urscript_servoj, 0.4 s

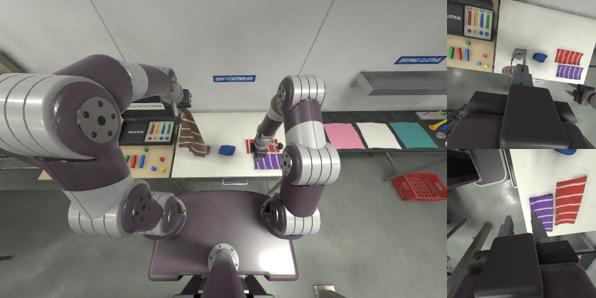R joints -2 32 26 110 -1 12 -88, 375 -179 1121, -2 0 -100, 100 0 -2, 39. L joints -4 -3 16 111 -4 29 8, 461 167 1399, 45 0 -89, 0 -100 0, 2. Torso joints 991. Base. Head 0 60. Camera -1 2 1850, 50 0 -86, 0 -100 0
servoj([-0.0283, 0.5644, 0.4582, 1.9265, -0.0136, 0.2145, -1.5281]) # right
rq_move(149) # right
servoj([-0.0784, -0.0472, 0.2833, 1.9288, -0.0764, 0.5121, 0.1340]) # left
rq_move(250) # left
set_torso([0.991])
set_base([0.000, 0.000, 0.0000])
set_head([-0.0008, 1.0483])

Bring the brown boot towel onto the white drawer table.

servoj([-0.0288, 0.5645, 0.4578, 1.9262, -0.0138, 0.2157, -1.5276]) # right
servoj([-0.0780, -0.0468, 0.2830, 1.9283, -0.0763, 0.5135, 0.1346]) # left
rq_move(254) # left
set_base([0.090, 0.000, 0.0009])
